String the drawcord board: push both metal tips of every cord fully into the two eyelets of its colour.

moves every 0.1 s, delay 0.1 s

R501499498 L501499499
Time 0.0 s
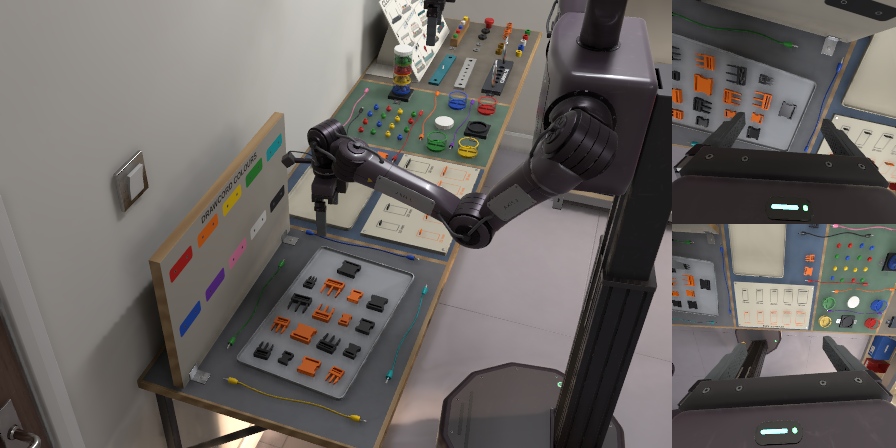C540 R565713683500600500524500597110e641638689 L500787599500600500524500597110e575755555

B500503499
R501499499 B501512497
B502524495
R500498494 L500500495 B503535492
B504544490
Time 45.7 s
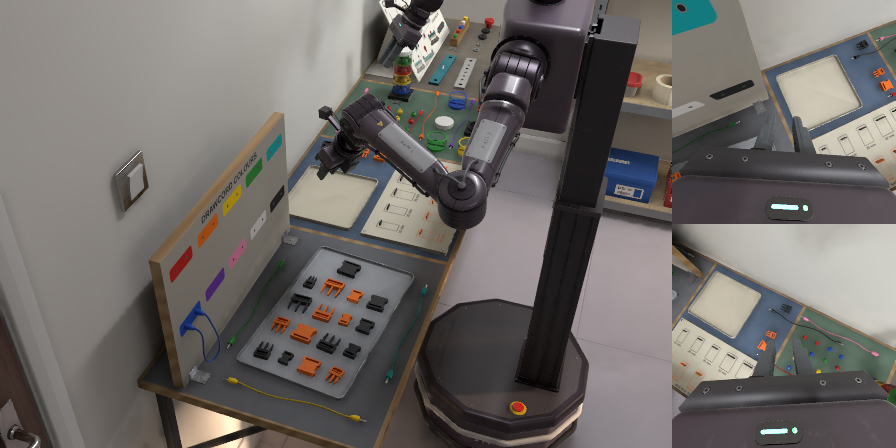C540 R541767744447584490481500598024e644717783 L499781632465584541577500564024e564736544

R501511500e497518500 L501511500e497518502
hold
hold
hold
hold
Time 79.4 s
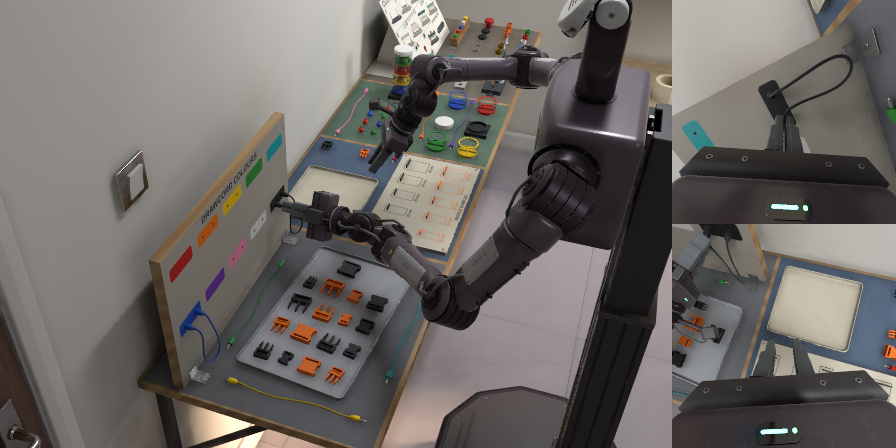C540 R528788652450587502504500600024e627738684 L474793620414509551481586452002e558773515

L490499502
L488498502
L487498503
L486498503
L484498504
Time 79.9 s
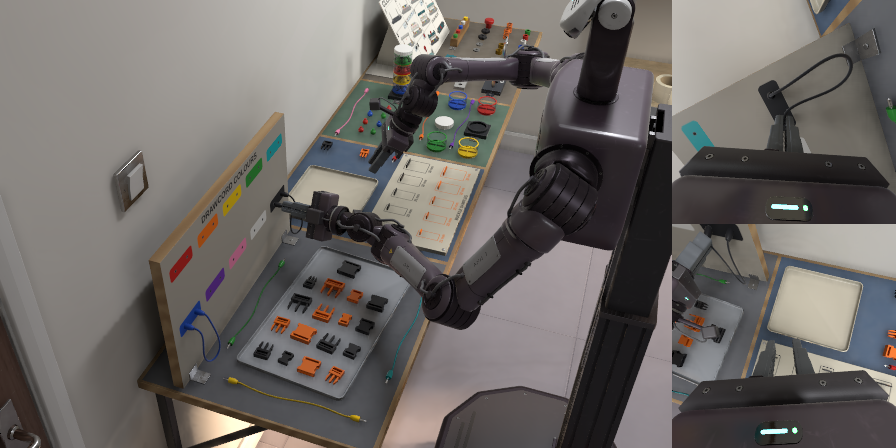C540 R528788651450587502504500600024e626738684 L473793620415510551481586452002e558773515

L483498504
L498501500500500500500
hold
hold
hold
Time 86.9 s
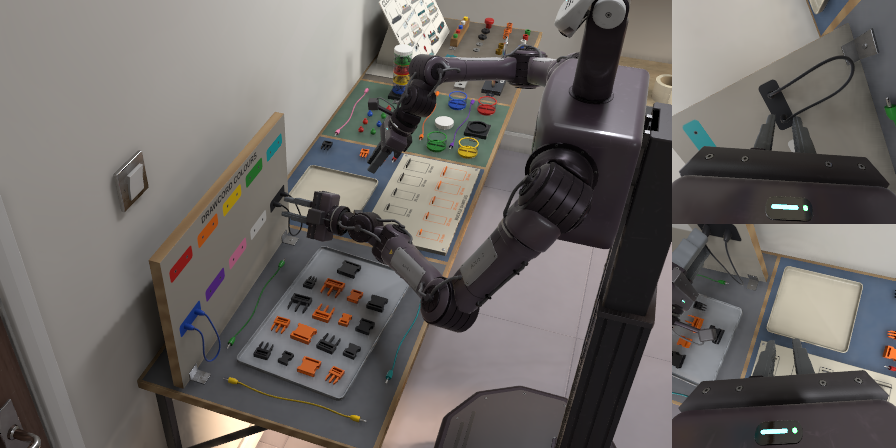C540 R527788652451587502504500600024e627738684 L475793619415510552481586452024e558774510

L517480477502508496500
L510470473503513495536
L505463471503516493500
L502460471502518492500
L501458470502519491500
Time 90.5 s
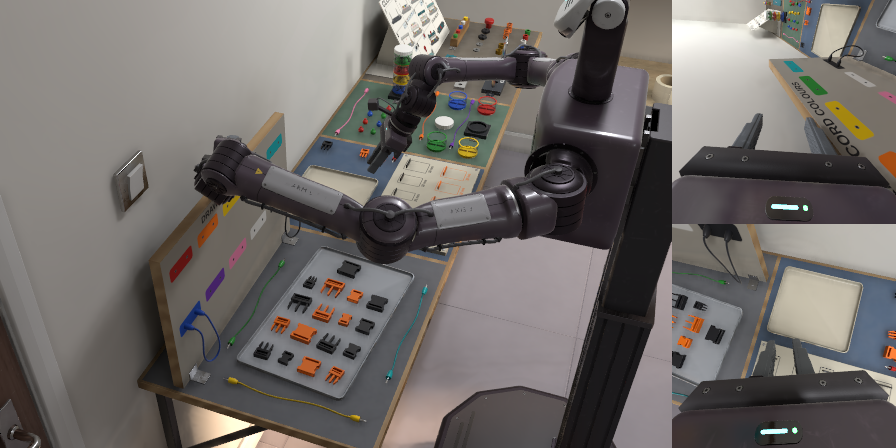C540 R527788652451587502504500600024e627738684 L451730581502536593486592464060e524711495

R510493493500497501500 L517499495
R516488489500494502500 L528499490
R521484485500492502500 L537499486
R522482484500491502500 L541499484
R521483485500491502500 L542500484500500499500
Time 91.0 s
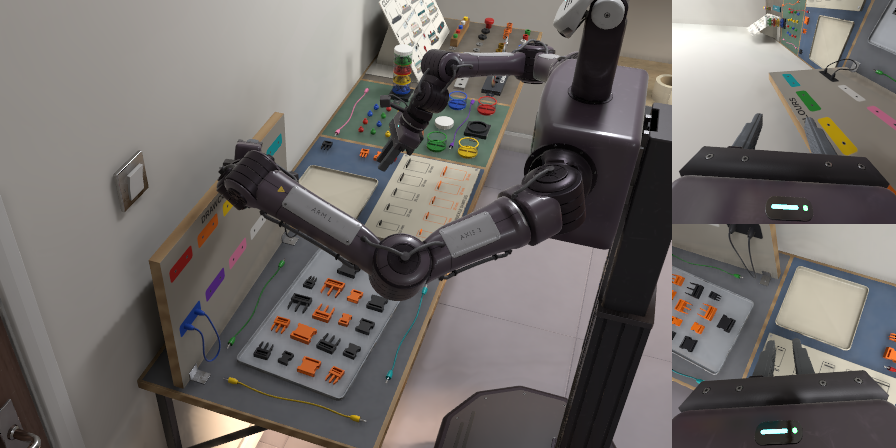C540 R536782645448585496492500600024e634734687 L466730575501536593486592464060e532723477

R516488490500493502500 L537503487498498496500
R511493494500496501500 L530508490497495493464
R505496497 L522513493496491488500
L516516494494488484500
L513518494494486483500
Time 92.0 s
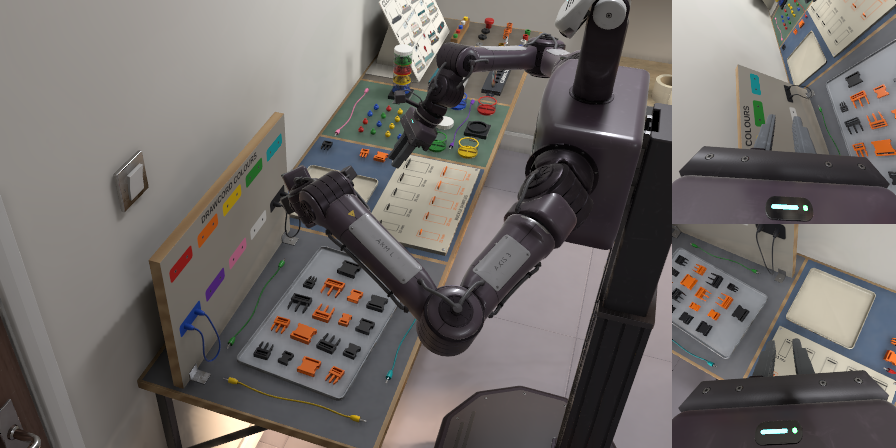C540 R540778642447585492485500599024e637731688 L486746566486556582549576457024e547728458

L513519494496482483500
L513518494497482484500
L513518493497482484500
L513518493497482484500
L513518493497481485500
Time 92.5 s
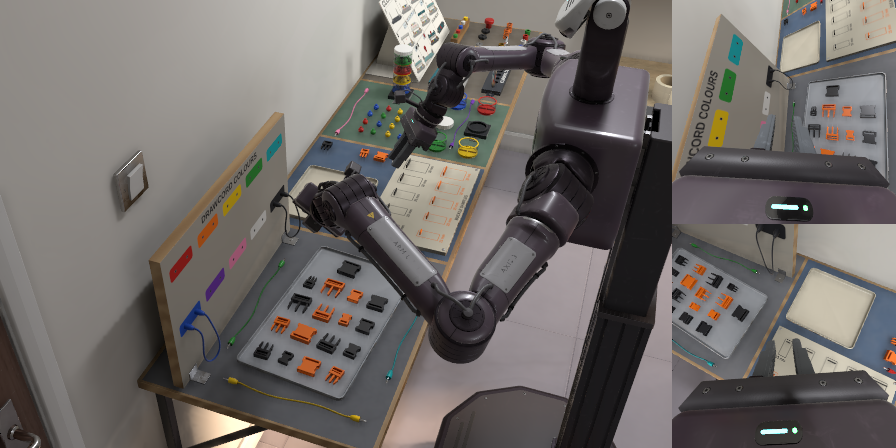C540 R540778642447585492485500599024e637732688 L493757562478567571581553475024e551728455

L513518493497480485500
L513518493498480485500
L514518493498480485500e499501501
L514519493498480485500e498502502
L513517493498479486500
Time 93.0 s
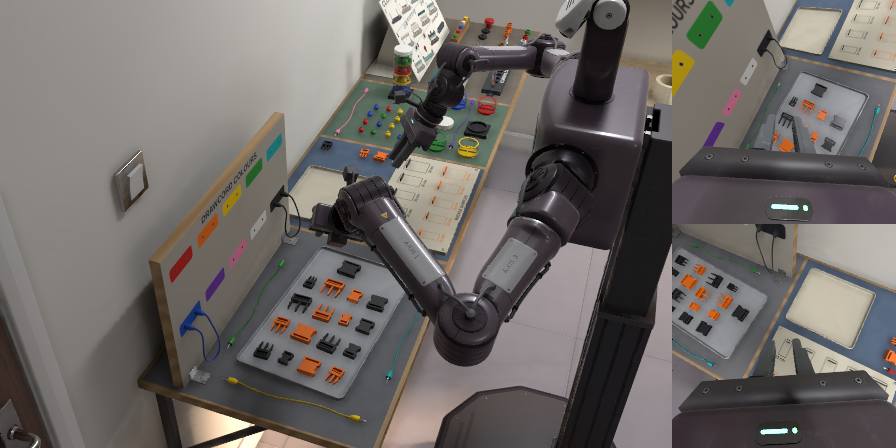C540 R540778642447585492485500599024e637732688 L499767558474577558596526508024e552728454

L514518493498479486500
L514518494499478487500
L513517494499479488500
L512515494499481489500
L510512495499485491500e495501505
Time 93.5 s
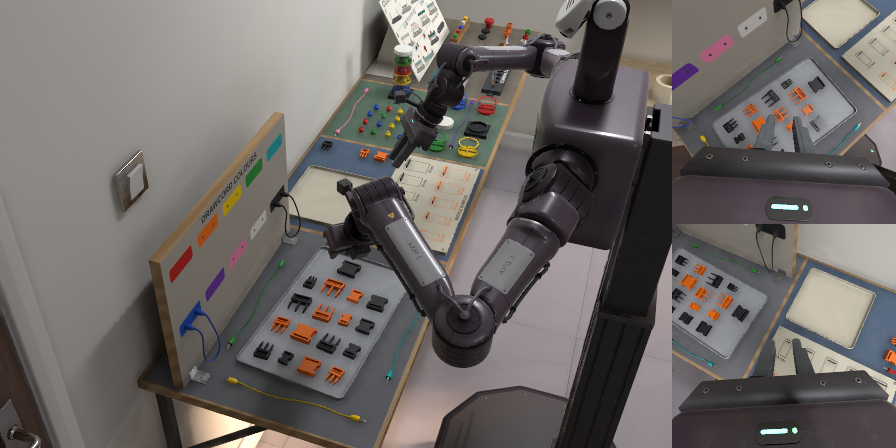C540 R540778642447585492485500599024e637732688 L506777555473585545589504545024e551731456

L506508497499490494500e495496502
L503503498500495498500
hold
hold
hold
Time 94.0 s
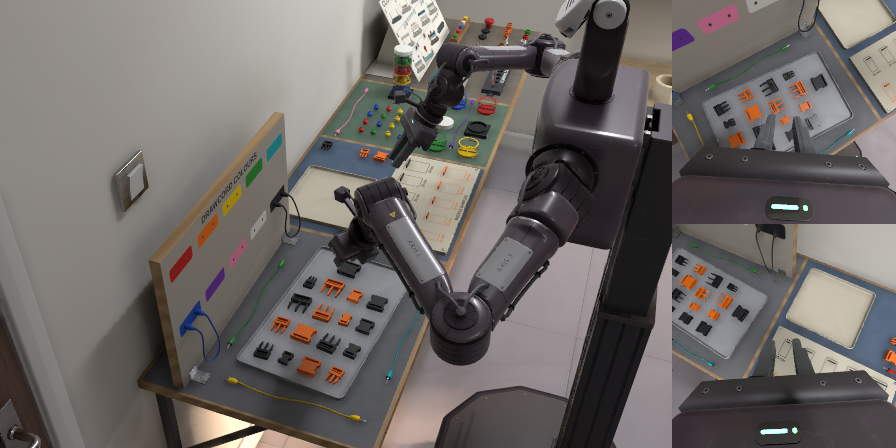C540 R540778642447585492485500599024e637732688 L508779554473587542585500553024e550730456

hold
hold
R501500501 L500499499
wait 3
B500497503
B501490511
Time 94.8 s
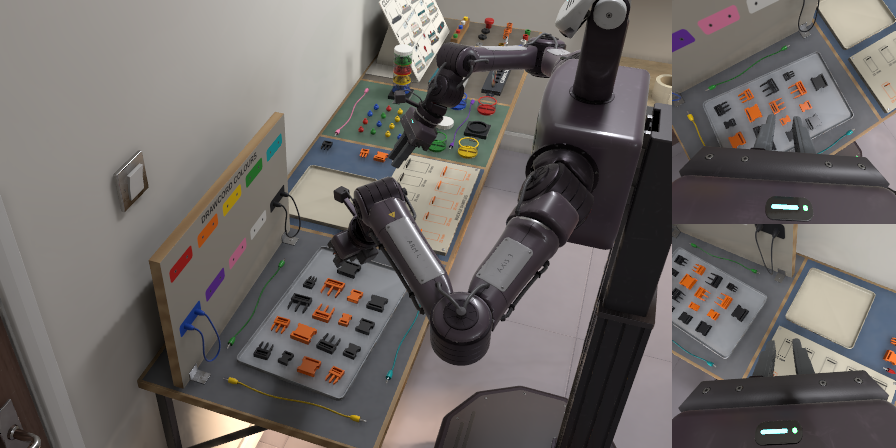C540 R540778642447585492485500599024e637731688 L507779554473587542584500554024e551730456

L501499501 B502479523
L502499503499500500500 B503468535
R502500504499500501500 L502499504 B504458545
B506450554
B507445560
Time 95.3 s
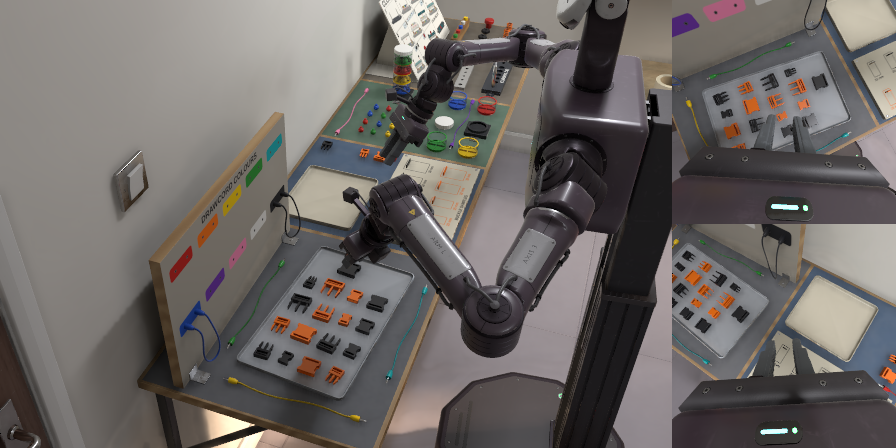C540 R534778646448584484471500596024e624731706 L514779554468587537576500565024e570730464

B507441565
B507440567
B508441566
B508443563
B507447559
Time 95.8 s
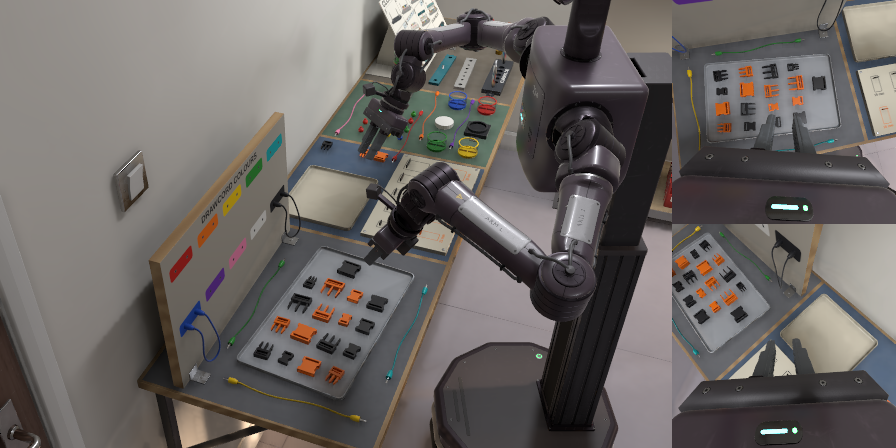C540 R521778651454584472448500585024e593731730 L524779557459587528557500582024e601730483

B505453552
B504462542
B503471532
B501482521
B500492509
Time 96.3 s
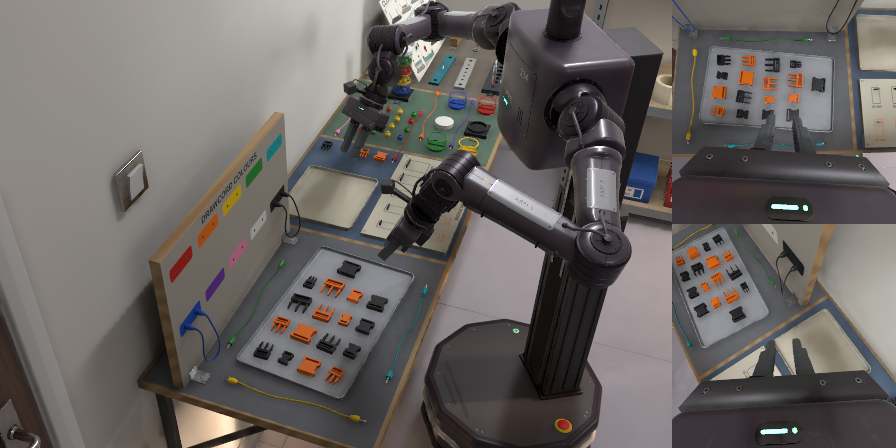C540 R512778652459584465436500576024e572731741 L530779560456587521544500590024e618730498

hold
hold
hold
hold
hold
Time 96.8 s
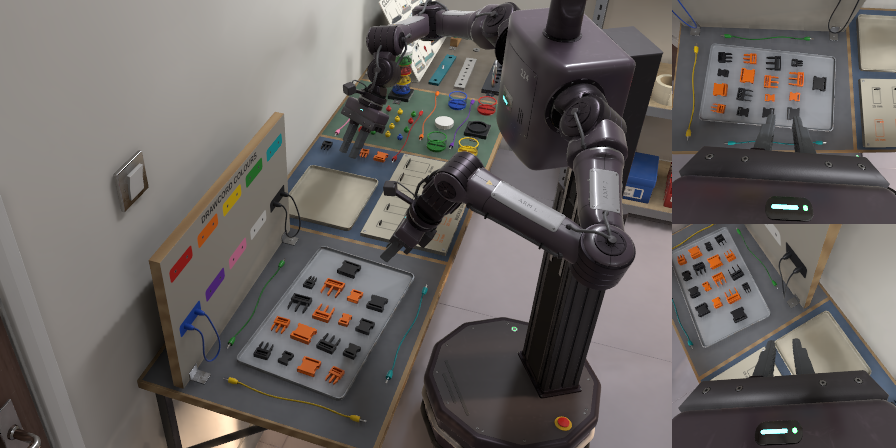C540 R513778651459584465435500576024e572731741 L530779559456587522544500590024e618730498

R501501501 L501501501
R501507500e499509499 L501508500e498510501
R501516500e499518499 L502516500e498518501
R501521500e499522499 L501520500e498522500
R501519500e499522499 L501519500e498521500
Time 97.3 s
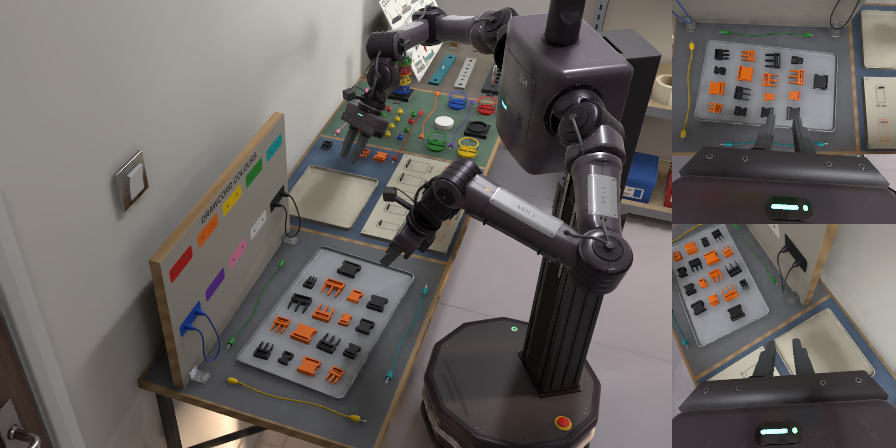C540 R512785651459584465435500576024e572737742 L530786559456587522544500590024e618736499

R501514501e498518499 L501515500e498518500
R501507500 L501507500e497510501
R501501500
hold
hold
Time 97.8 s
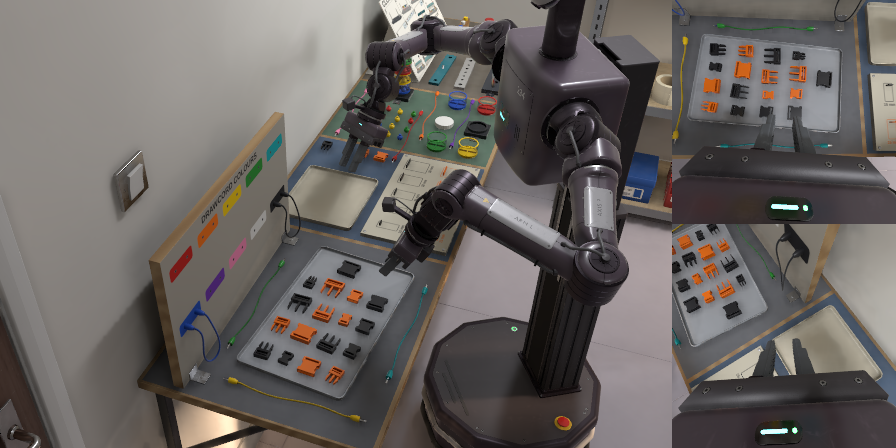C540 R512788651459584465435500576024e572742741 L530790559456587522544500590024e617741498

hold
R493498503497500503500
R484495507494501506500
R473492512491501510500
R463491513489500512500
R459494511491495511500
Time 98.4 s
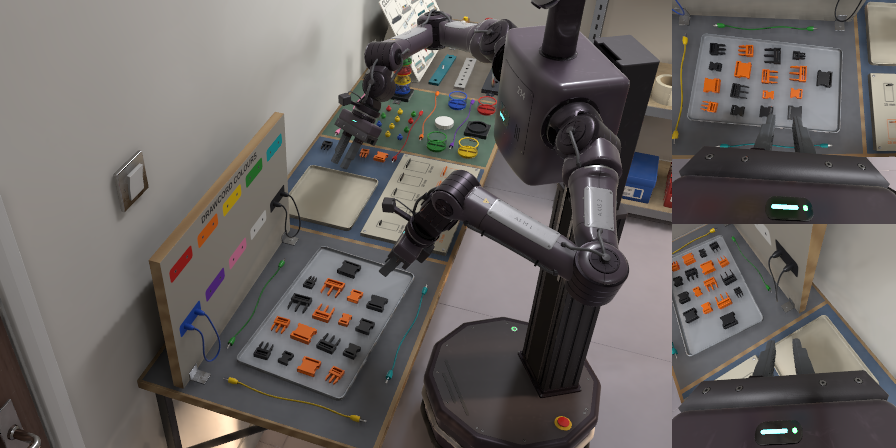C540 R503786655450575458436501577024e580737747 L530790559456587522544500590024e617741498

R459500506494491508500
R462506500496487504500
R466509497498484501500
R470510497500484500500
R473508497500486501500 L502499500
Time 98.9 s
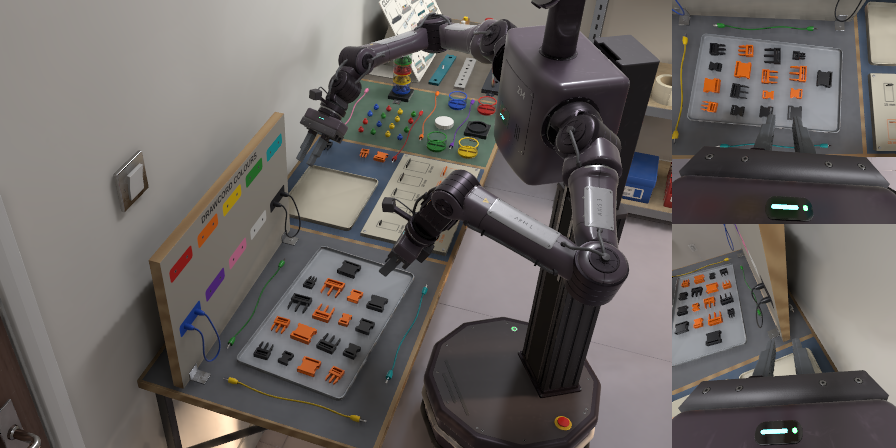C540 R482789657455567440420501561024e572744741 L530790559456587522544500590024e617741499

R480505497500489501500
R488504498500493500500
R495501499500497500500
hold
hold
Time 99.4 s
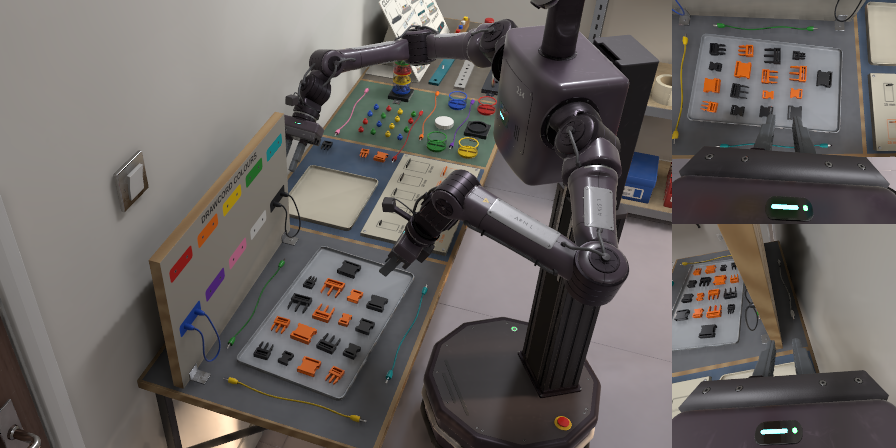C540 R473791656464566434412500548024e566746735 L530790559456587522544500590024e618740498

hold
hold
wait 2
R502499499
hold
hold
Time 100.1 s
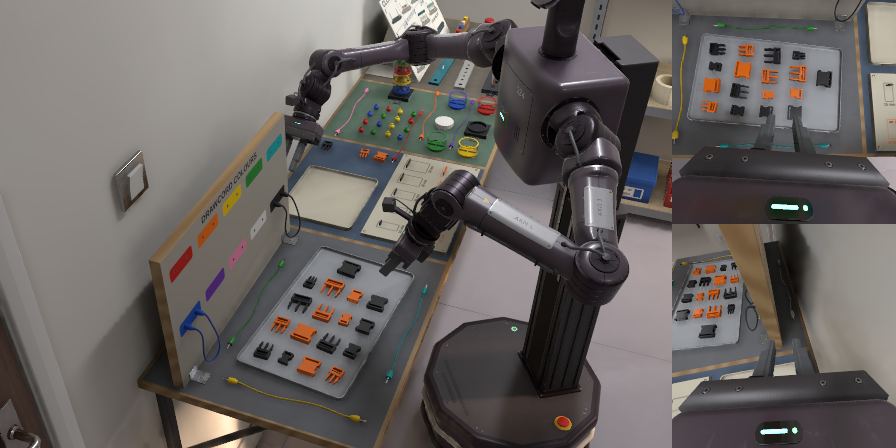C540 R474791656464566434412500548024e566746735 L530790559456587522544500590024e618740498

hold
R501500500498502498540
R500502500495504496540
R500504499491508493540
R501505500488511489540
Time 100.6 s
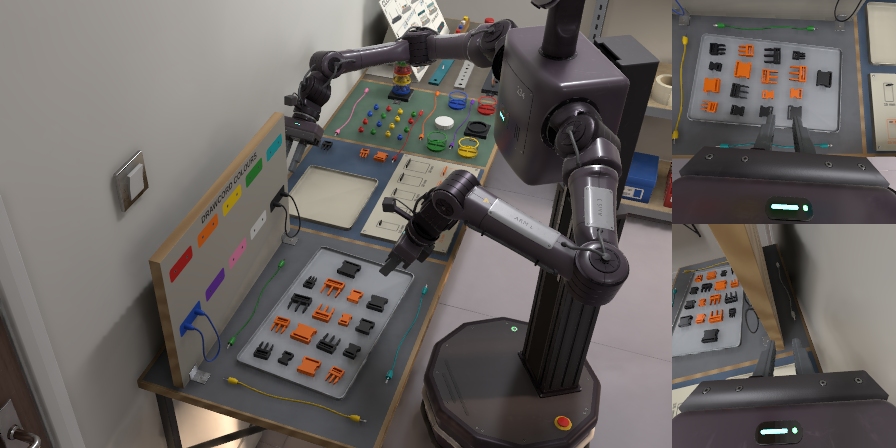C540 R473793656463564432416510554027e567748735 L530790559456587522544500590024e618740498

R501505500485513487540
R500505499484513486540
R501505499484512486540
R500505500484512486539
R500506500484512485500
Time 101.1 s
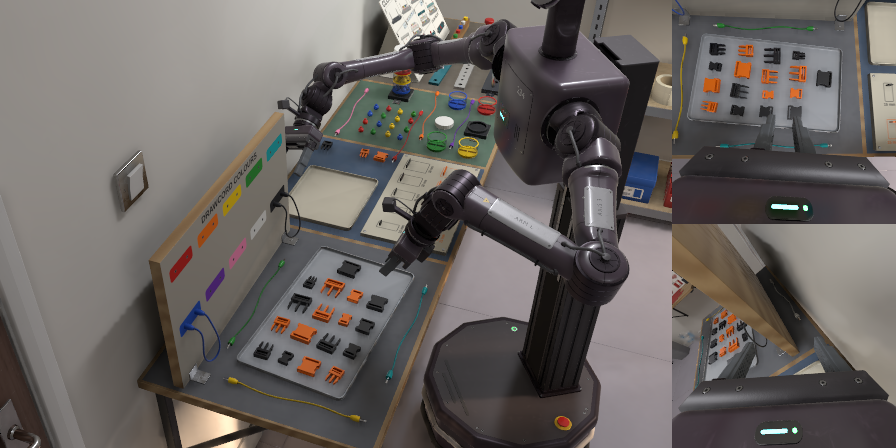C540 R473796655461551424438547563099e571754735 L530790559456587522544500590024e618740498

R501506499484511484500
R501506500484510484500e503510495
R500505500484509484500
R500505500483508484500
R501505499483508483500
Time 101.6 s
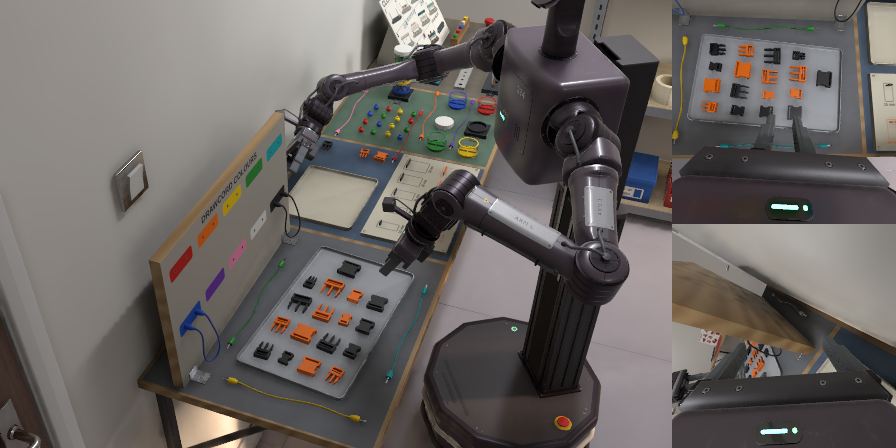C540 R473799655460538416469580551110e574761732 L530790559456587522544500590024e618740498

R501506500484507483500
R500505500484507483500
R499505499484506484500
R497505498484505486500
R491504497486504491500
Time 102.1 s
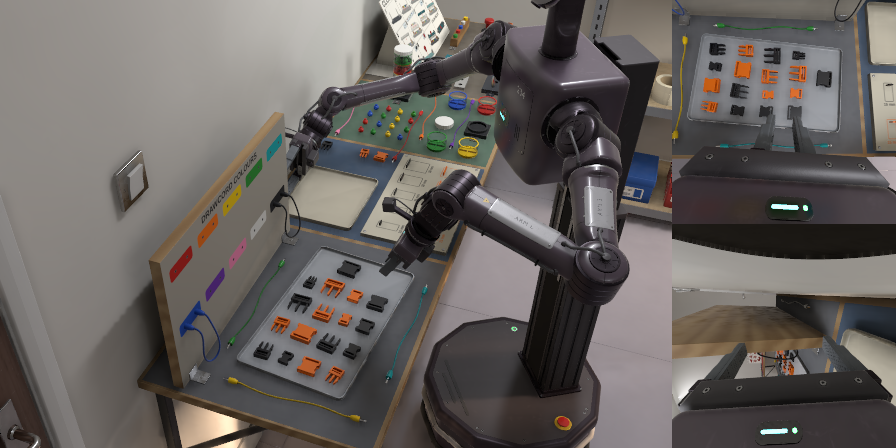C540 R471803655459523412502597524110e574768726 L530790559456587522544500590024e618740498

R485503495489504497500
R482503492491504502500
R481502491493504504500
R485501490495503503500
R490501488498502502500
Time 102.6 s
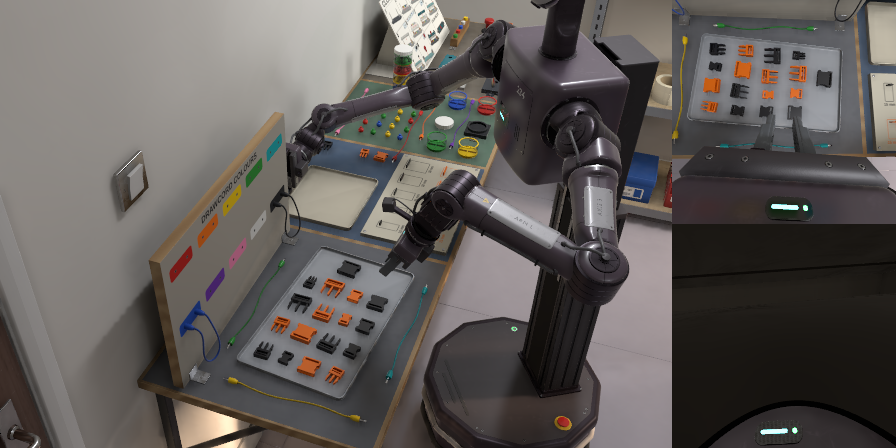C540 R462805651453508412502600508110e568771716 L530790559456587522544500590024e618740498

R494500487
R496500486
R496500486
R496501486
R495501486
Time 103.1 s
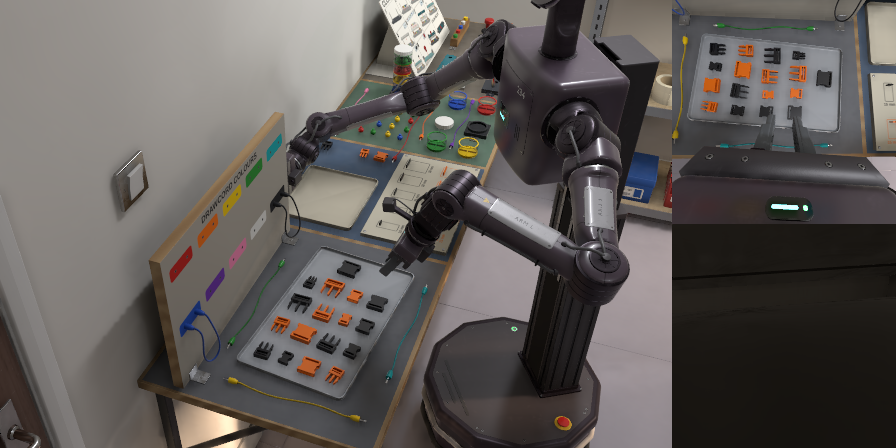C540 R458805643452507412501600507110e564771710 L530790559456587522544500590024e618740498

R496501486
R496500486
R496500486
R496500486
R496500486
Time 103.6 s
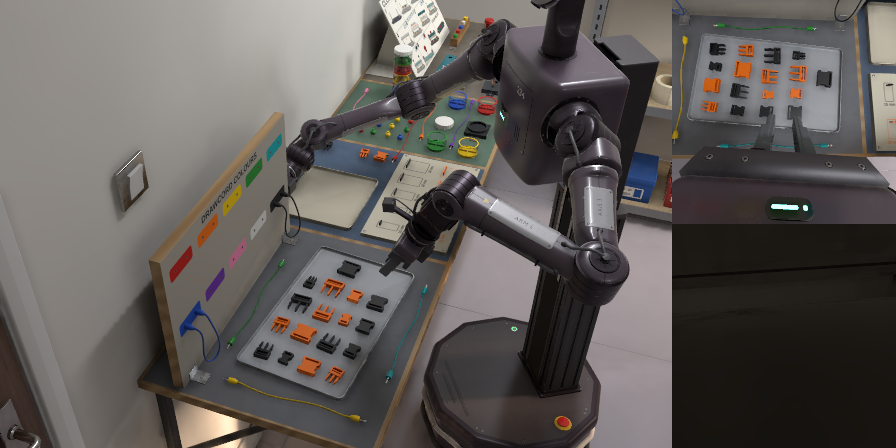C540 R455806635452507412501600507110e560770704 L530790559456587522544500590024e618740498

R496500486
R496500486
R497501487
R497500486
R496500486
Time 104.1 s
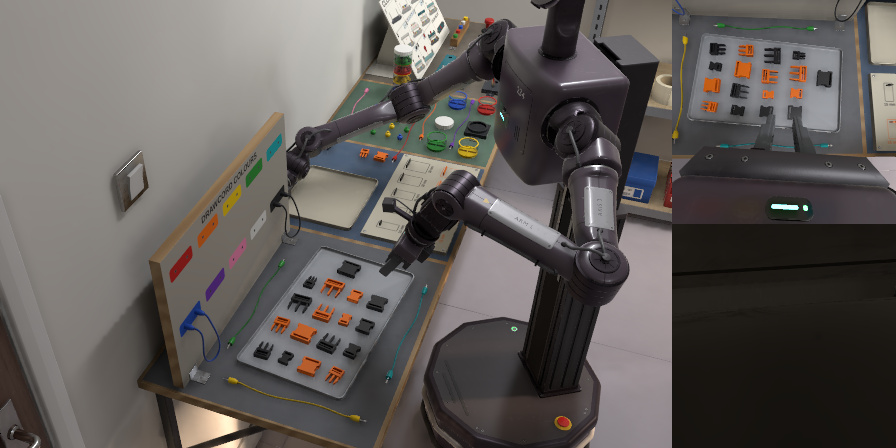C540 R452807627452507412501600507110e556769698 L530790559456587522544500590024e618740498

R496500486
R497501488
R497502490
R499503493
R500503497
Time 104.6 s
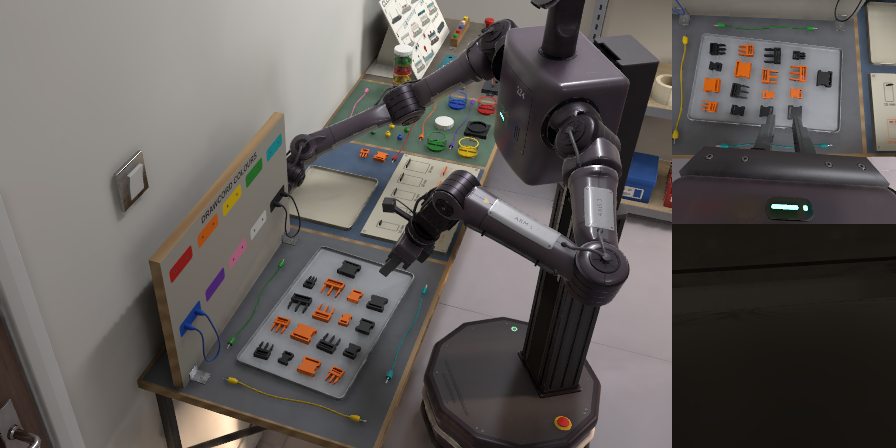C540 R449809621452507413501600507110e551766690 L530790559456587522544500590024e618740498

R502504499
R502502501
hold
hold
hold
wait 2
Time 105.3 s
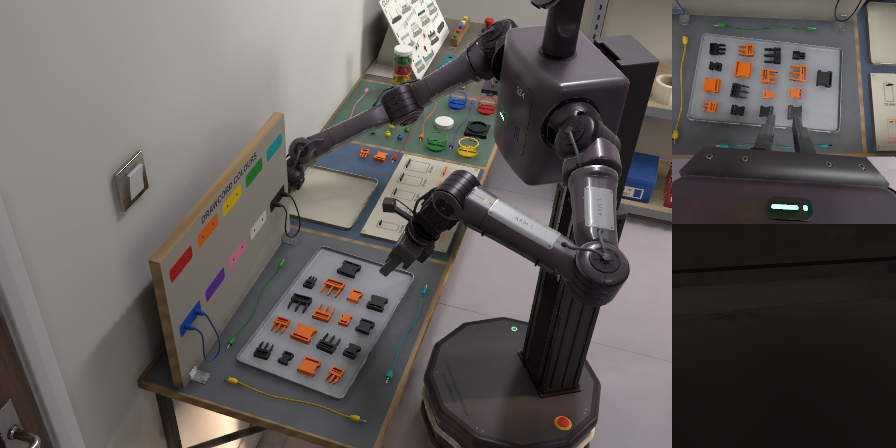C540 R449810621452507413501600508110e550765689 L530790559456587522544500590024e618740498

R504498501
hold
hold
hold
hold
R502500501
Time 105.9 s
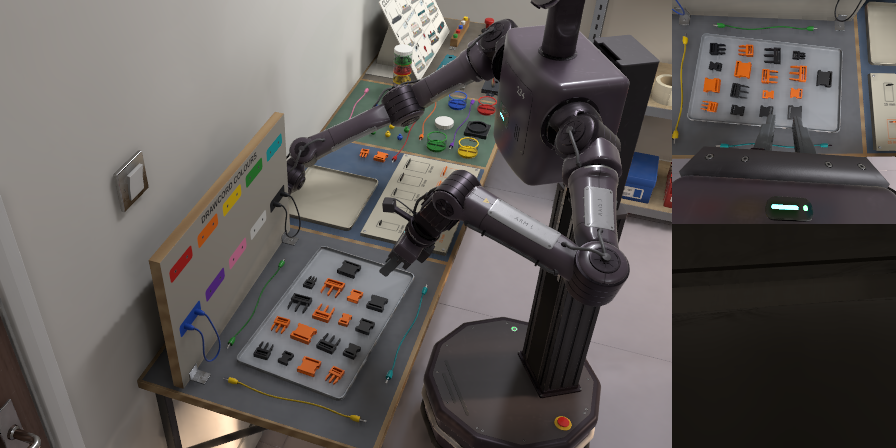C540 R449810621452507413501600508110e551765689 L530790559456587522544500590024e618740498

R502502501
R502502501
R503503501
hold
R502503501
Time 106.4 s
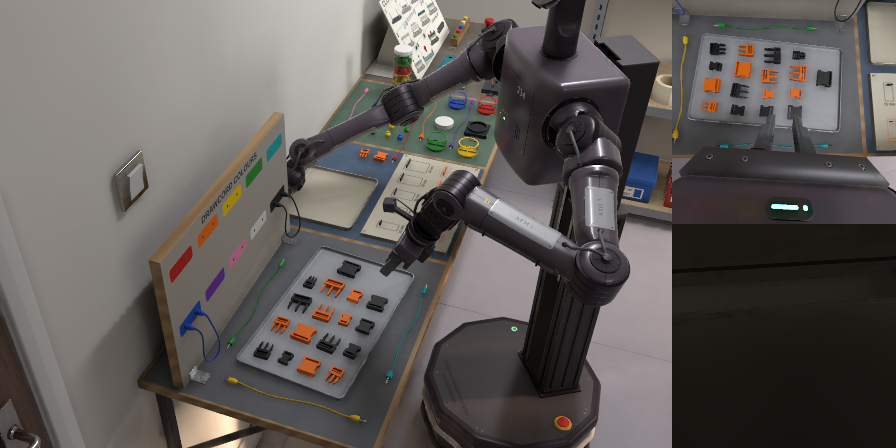C540 R449811621452506412501600507108e550764688 L531790559456587522544500590024e618740498

R503504502501501498500
R503504504502502497500
R504504508504502496500
R506505512506503495500
R507505515507504495500
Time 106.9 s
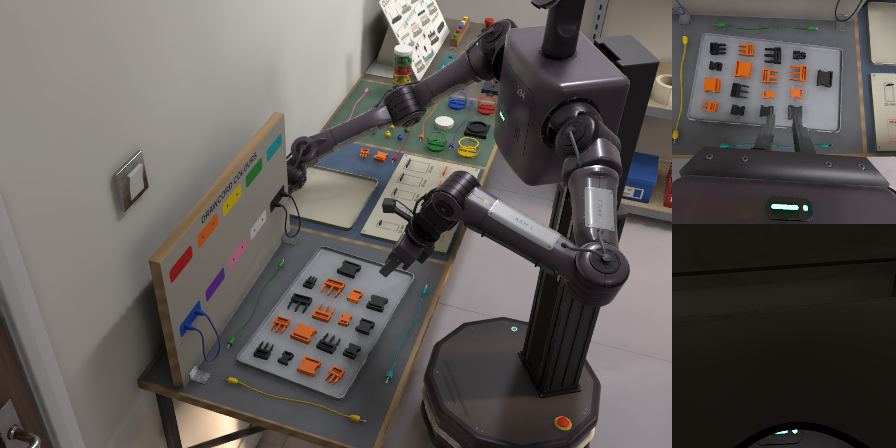C540 R450811622450512414505599511108e554769693 L530790559456587522544500590024e618740498

R507506515507503494500
R506506515506503495500
R505506515505502496500
R506506514504501497500
R506506514503501497500
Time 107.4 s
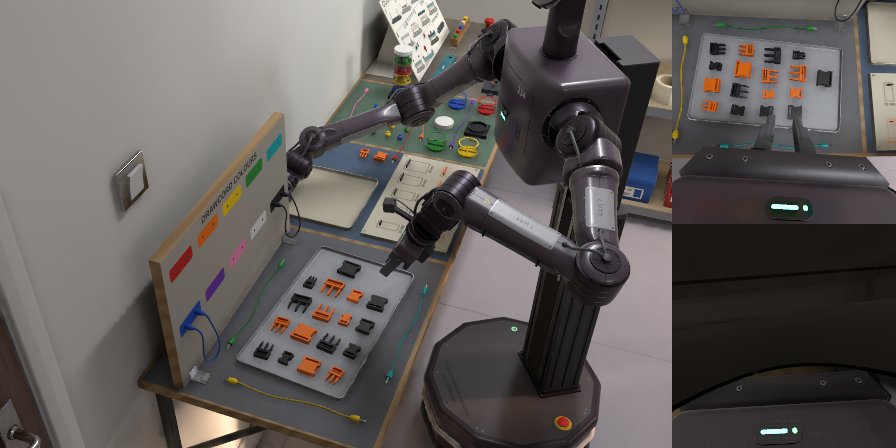C540 R452811629447521418511598518108e560772700 L531790559456587522544500590024e618740498

R506507514503501498500
R506507515503501498500
R506506515503501498500
R506506514503501498500
R506507514503501497500
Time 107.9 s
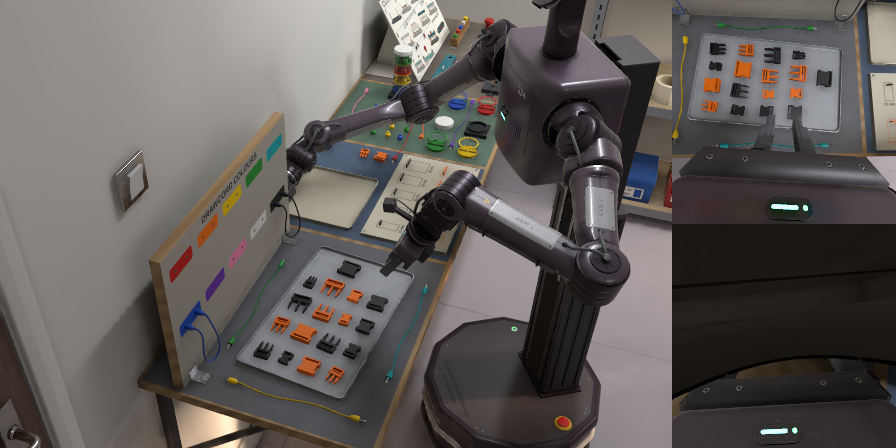C540 R454811635446524419513597520108e563773705 L531790559456587522544500590024e618740498

R507507514
R507506514503501498500
R506506515
R506506514503501498500
R505506513
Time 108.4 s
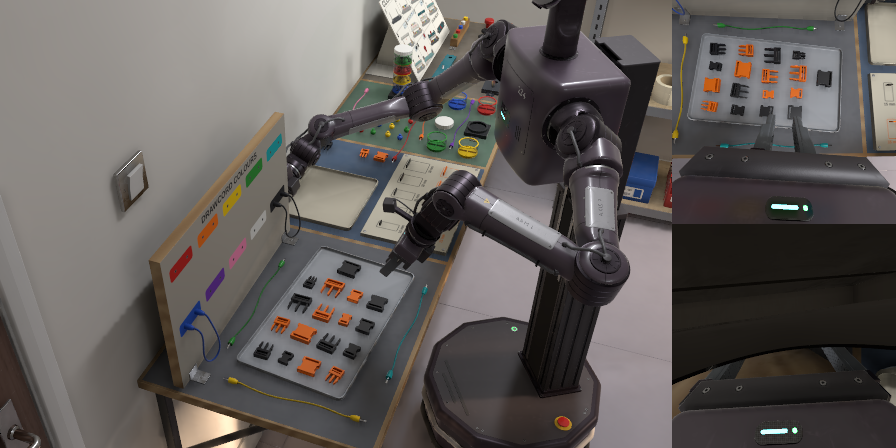C540 R457811640446527420515596523108e567774710 L531790559456587522544500590024e618740498

R505506510502501498500
R504506507
R503506505
hold
hold
R503504504502500498500
